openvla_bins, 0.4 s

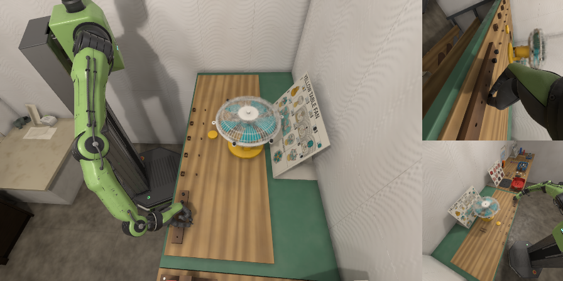R -89 321 851, 67 62 41, 36 -76 55, 0, tips 14 36 124, 16 58 126, 6 44 69, -10 41 61. Base. Camera 887, -7 -61 -79

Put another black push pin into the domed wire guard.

127 118 117 127 117 113 0 128 123 129 128 132 130 128 128 126 128 128 127 128 128 128
